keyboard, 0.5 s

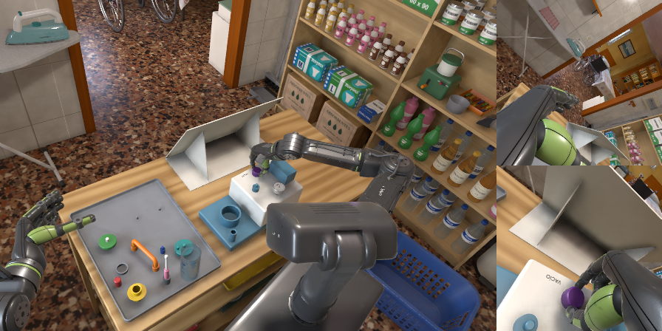R 170 911 881, 0 100 0, -57 0 82, 14, tips 14 27 124, 16 67 125, 6 45 63, -10 43 56, -22 42 50. L -259 628 449, 60 0 80, 78 -25 -58, 96, tips 15 12 123, 21 -106 124, 4 -106 125, -13 -107 122, -28 -104 102. Base. Camera 1060, 11 71 70, 99 -15 0

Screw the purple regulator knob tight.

R> d1 w1 e54 x14 thumb 1 -1 0 index 0 -1 -1
